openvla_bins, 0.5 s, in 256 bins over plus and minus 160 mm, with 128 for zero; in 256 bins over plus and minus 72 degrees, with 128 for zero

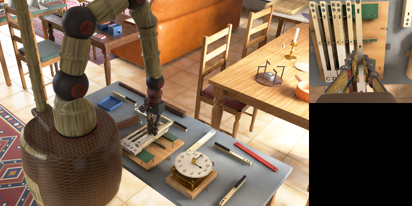R -4 138 1580, -3 85 53, 75 37 -55, 11. Base. Camera 1095, 2 -84 -54

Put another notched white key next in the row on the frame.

126 144 139 128 128 128 0 128 128 128
